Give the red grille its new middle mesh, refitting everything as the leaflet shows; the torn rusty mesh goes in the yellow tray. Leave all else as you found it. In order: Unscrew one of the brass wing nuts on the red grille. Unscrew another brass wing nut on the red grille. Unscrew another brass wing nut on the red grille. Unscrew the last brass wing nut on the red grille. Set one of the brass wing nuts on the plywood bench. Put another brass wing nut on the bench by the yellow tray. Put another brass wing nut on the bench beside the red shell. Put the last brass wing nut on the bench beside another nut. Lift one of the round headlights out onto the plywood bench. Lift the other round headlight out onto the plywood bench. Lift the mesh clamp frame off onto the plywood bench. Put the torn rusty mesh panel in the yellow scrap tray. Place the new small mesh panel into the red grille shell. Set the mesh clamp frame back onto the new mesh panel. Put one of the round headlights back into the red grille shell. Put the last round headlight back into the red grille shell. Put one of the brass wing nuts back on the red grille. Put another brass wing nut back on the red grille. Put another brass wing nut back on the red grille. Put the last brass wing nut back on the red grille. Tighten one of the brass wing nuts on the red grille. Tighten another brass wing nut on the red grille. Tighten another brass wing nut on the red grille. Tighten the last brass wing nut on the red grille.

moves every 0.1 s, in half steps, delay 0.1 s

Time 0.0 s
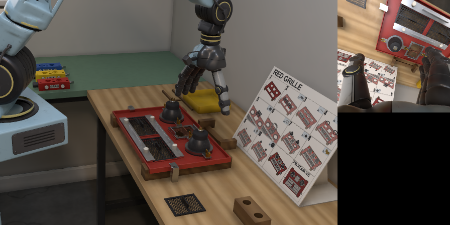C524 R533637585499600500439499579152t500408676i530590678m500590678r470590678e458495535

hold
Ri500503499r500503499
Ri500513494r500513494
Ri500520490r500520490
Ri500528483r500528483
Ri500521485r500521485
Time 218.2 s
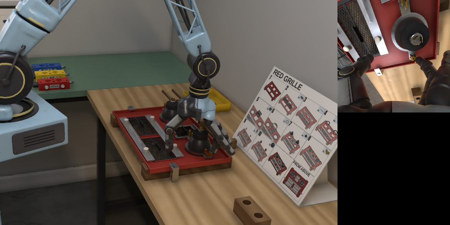C524 R524673570495600500600505502116t500433676i530624657m500572677r470623659e469505556

R476500485m500495501
R477500493m500492501
R481500504m500491502
R487500516m500490502
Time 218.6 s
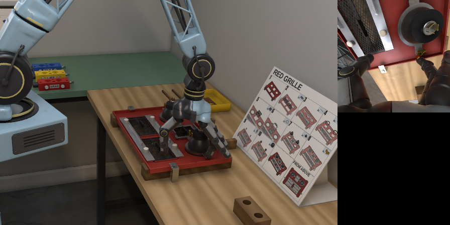C524 R520674567495600500600505501117t500433676i530624657m500573677r470623659e467503554

R495500524m500490501
R502500529m500491501
R510500533m500493501
R517500530
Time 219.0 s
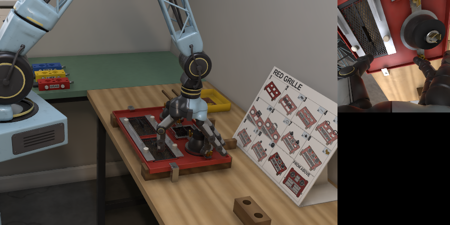C524 R518674571495600500600505500108t500433676i530624657m500564678r470623659e466503557

R520502522m500501500
R524502515m500505499
R524502505m500507499
R520500494m500509499
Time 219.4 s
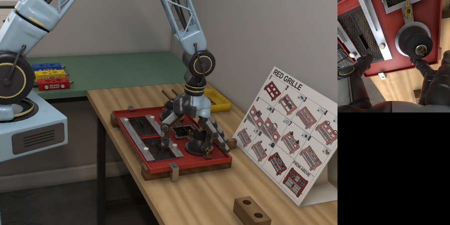C524 R522674576495600500600505500101t500432676i530624657m500557679r470623659e468505560

R514500482m500510499
R507500475m500510499
R498500471m500509499
R490502467
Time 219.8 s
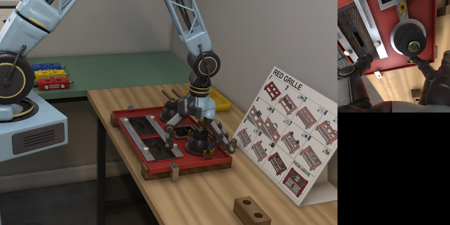C524 R525674573495600500600505502109t500433676i530624657m500565678r470623659e469505558

R484502468
R478500475m500497501
R476500485m500495501
R477500493m500493501
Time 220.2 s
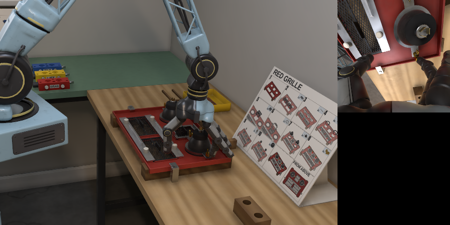C524 R522674568495600500600505502117t500433676i530624657m500574677r470623659e468504555

R481502504m500491501
R485500515m500490501
R493500523m500490501
R500500529m500491501
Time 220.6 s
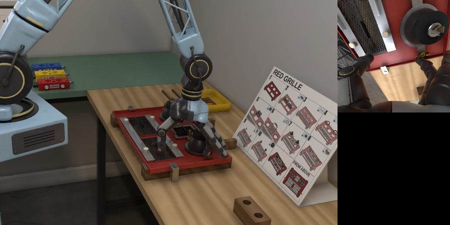C524 R518674568495600500600505501114t500433676i530624657m500570677r470623659e467503555

R510500531m500494501
R516500530m500496501
R520500524m500501501
R524500515m500504500
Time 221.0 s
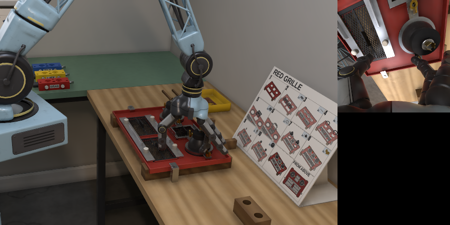C524 R519674574495600500600505500102t500432676i530624657m500558679r470623659e467504559

R524500505m500507500
R521502496m500508499
R515502487m500510499
R509500477m500510499
